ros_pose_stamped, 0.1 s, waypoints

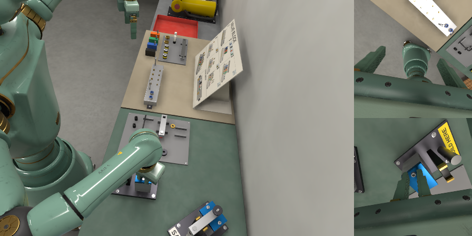R 482 -343 968, 1 7 -100, -78 62 4, 17. L 466 240 1147, 0 0 -100, 17 -98 0, 110. Base. Camera 447 -652 1653, 20 61 -76, 98 -16 13
right_pose: {position: {x: 0.4825, y: -0.3428, z: 0.9684}, orientation: {x: -0.436, y: 0.899, z: 0.030, w: 0.019}}
right_gripper: {position: 0.0169}
left_pose: {position: {x: 0.4658, y: 0.2398, z: 1.1465}, orientation: {x: 0.996, y: 0.087, z: -0.001, w: 0.001}}
left_gripper: {position: 0.1100}
base: {forward: 0.0000, left: 0.0000, turn_left: 0.000}

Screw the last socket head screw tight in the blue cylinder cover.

right_pose: {position: {x: 0.4813, y: -0.3466, z: 0.9725}, orientation: {x: -0.634, y: 0.773, z: 0.024, w: 0.026}}
left_pose: {position: {x: 0.4657, y: 0.2394, z: 1.1463}, orientation: {x: 0.996, y: 0.087, z: -0.001, w: 0.001}}
base: {forward: -0.0002, left: 0.0000, turn_left: 0.000}
